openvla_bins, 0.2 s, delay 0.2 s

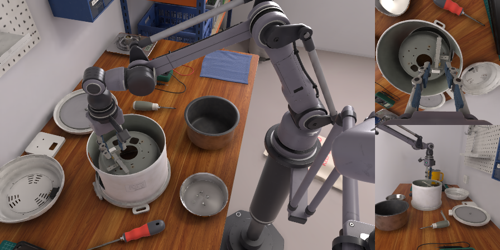R -203 63 824, 0 67 74, -77 47 -43, 35. Camera 868, 0 -66 -75

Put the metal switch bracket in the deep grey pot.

128 138 140 128 131 132 84
